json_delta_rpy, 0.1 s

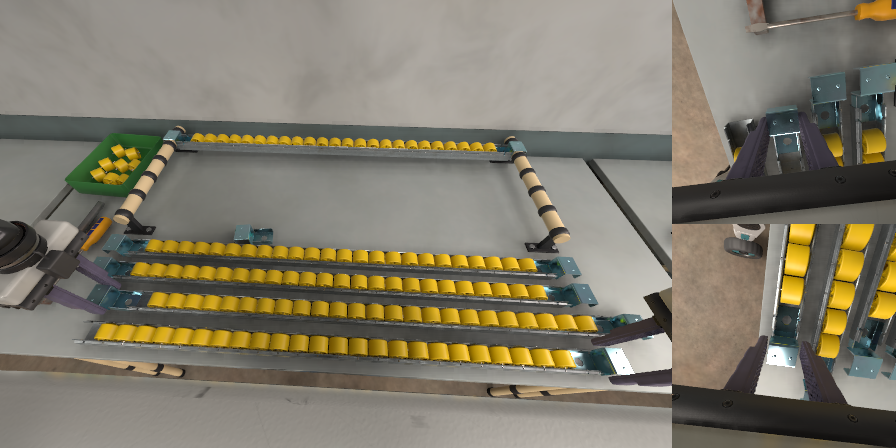R 237 -457 33, 0 1 -100, 100 0 0, 47. L 305 466 24, -1 0 -100, 100 -4 -1, 40. Base. Head 3 54. Camera 143 3 524, 58 3 -81, 5 -100 0

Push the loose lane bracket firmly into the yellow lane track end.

{"right": {"position": {"x": 7.1, "y": 8.7, "z": 4.2}, "rotation": {"roll": 0.1, "pitch": -0.1, "yaw": 5.7}}, "left": {"position": {"x": 0.7, "y": 7.4, "z": 2.0}, "grip": 0.23}}
